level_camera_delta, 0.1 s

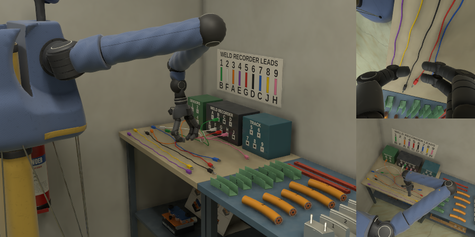R 29 645 1980, 13 98 -14, 71 1 71, 23, tips 0 -24 159, 15 22 160, -15 22 160. Base. Camera 739, 0 26 97, 100 2 0

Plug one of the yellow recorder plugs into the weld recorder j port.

R505516437498519501501t500499500i500501500m500500500 B500500500
